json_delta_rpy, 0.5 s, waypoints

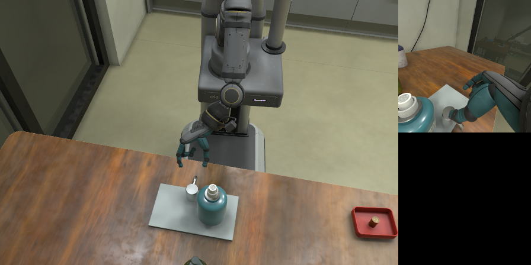R 511 -82 146, 56 6 -82, 11 -99 0, 35, tips 13 7 104, 13 71 105, 5 37 62. Base. Camera 1090 -10 1026, -61 -6 -79, -9 100 0

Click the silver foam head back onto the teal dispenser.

{"arm": {"position": {"x": -7.3, "y": -4.9, "z": -48.6}, "rotation": {"roll": 0.2, "pitch": 0.2, "yaw": 0.0}, "grip": 0.42, "thumb": {"thumb_x": 0.1, "thumb_y": 0.1, "thumb_z": 0.0}, "index": {"index_x": 0.0, "index_y": 0.2, "index_z": 0.0}, "middle": {"middle_x": -0.1, "middle_y": 0.2, "middle_z": -0.5}}}
